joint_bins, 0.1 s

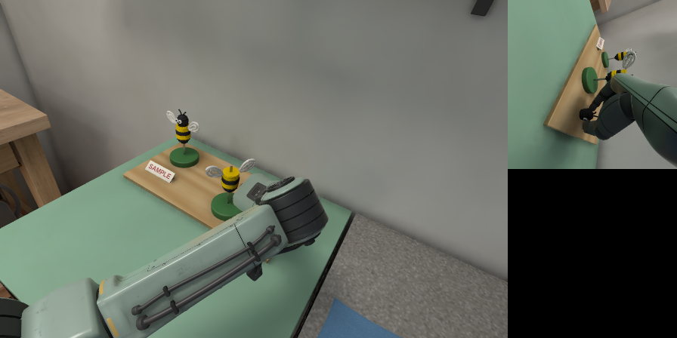R joints 22 38 67 44 -81 -112, 794 -127 45, 58 -9 -81, 16 99 0, 13, tips 19 33 148, 20 79 150, 8 51 91, -13 48 78. Torso joints 644. Base. Camera 403 -323 495, 68 43 -60, 60 -79 11

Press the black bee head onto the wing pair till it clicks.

128 127 137 127 122 134 24 128 128 128 128 128 128 129 128 129 128 128 128 128 128 128 128
